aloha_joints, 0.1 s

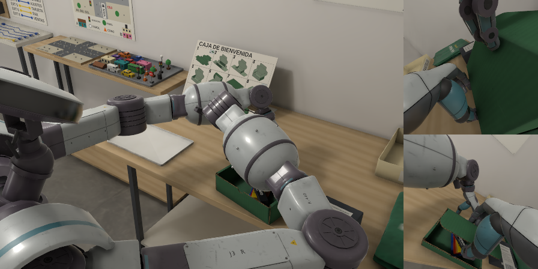R joints 114 28 -77 108 46 -89 72, 769 42 186, 8 0 -100, 99 6 8, 71, tips 21 14 153, 30 105 155, 6 105 154. L joints 110 21 -76 49 110 -75 -57, 910 57 54, -13 -1 -99, -14 99 0, 56, tips 21 -20 153, 30 -96 155, 6 -96 155. Torso joints 367. Base. Camera 8 -675 898, 54 66 -52, 77 -63 -1
[1.918, 0.362, -1.327, 0.861, 1.918, -1.306, -0.990, 0.47, 0.021, -0.020, 0.153, 0.030, -0.096, 0.155, 0.006, -0.096, 0.155, 1.996, 0.491, -1.351, 1.891, 0.806, -1.553, 1.260, 0.60, 0.021, 0.014, 0.153, 0.030, 0.105, 0.155, 0.006, 0.105, 0.154, 0.367, 0.000, 0.000, 0.000]

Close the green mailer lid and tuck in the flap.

[1.917, 0.364, -1.327, 0.860, 1.922, -1.307, -0.993, 0.47, 0.022, -0.020, 0.153, 0.030, -0.096, 0.154, 0.006, -0.096, 0.155, 1.999, 0.478, -1.333, 1.853, 0.889, -1.572, 1.220, 0.66, 0.021, 0.010, 0.153, 0.030, 0.108, 0.155, 0.005, 0.110, 0.154, 0.367, 0.000, 0.000, 0.000]
